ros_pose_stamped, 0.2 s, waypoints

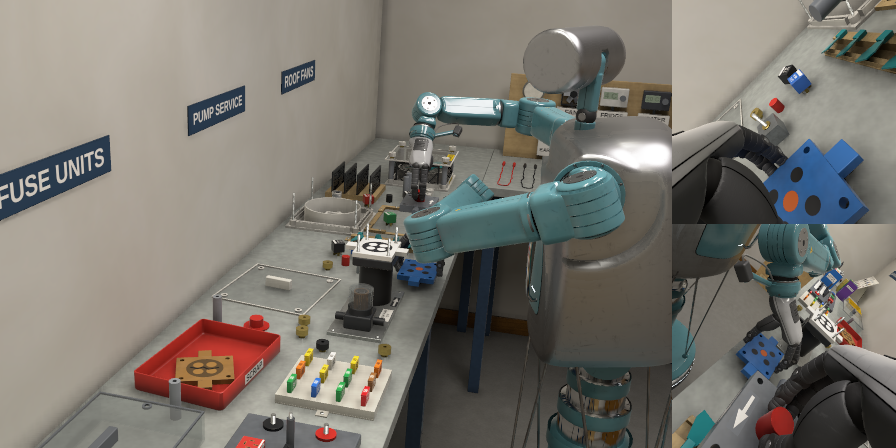R 446 -350 154, -1 0 -100, 1 100 0, 19, tips 15 30 124, 23 64 125, 6 64 125. L 406 -151 34, 1 0 -100, -100 1 -1, 78, tips 15 -2 126, 24 -95 126, 6 -95 125. Base. Camera 184 1537 699, 23 -92 -32, -97 -26 4
right_pose: {position: {x: 0.4462, y: -0.3501, z: 0.1544}, orientation: {x: -0.006, y: -1.000, z: -0.002, w: 0.003}}
right_gripper: {position: 0.0188}
right_thumb: {thumb_x: 0.0146, thumb_y: 0.0300, thumb_z: 0.1241}
right_index: {index_x: 0.0235, index_y: 0.0639, index_z: 0.1253}
right_middle: {middle_x: 0.0063, middle_y: 0.0639, middle_z: 0.1251}
left_pose: {position: {x: 0.4065, y: -0.1508, z: 0.0340}, orientation: {x: -0.702, y: 0.712, z: -0.005, w: 0.004}}
left_gripper: {position: 0.0780}
left_thumb: {thumb_x: 0.0153, thumb_y: -0.0016, thumb_z: 0.1256}
left_index: {index_x: 0.0236, index_y: -0.0946, index_z: 0.1258}
left_middle: {middle_x: 0.0062, middle_y: -0.0947, middle_z: 0.1252}
base: {forward: 0.0000, left: 0.0000, turn_left: 0.000}

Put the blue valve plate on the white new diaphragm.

right_pose: {position: {x: 0.4459, y: -0.3499, z: 0.1548}, orientation: {x: -0.006, y: -1.000, z: -0.002, w: 0.003}}
right_gripper: {position: 0.0040}
right_thumb: {thumb_x: 0.0162, thumb_y: 0.0440, thumb_z: 0.1201}
right_index: {index_x: 0.0219, index_y: 0.0551, index_z: 0.1223}
right_middle: {middle_x: 0.0065, middle_y: 0.0574, middle_z: 0.1230}
left_pose: {position: {x: 0.4065, y: -0.1508, z: 0.0530}, orientation: {x: -0.702, y: 0.712, z: -0.005, w: 0.005}}
left_gripper: {position: 0.0633}
left_thumb: {thumb_x: 0.0163, thumb_y: -0.0308, thumb_z: 0.1243}
left_index: {index_x: 0.0226, index_y: -0.0791, index_z: 0.1264}
left_middle: {middle_x: 0.0061, middle_y: -0.0802, middle_z: 0.1244}
base: {forward: 0.0000, left: 0.0001, turn_left: 0.000}
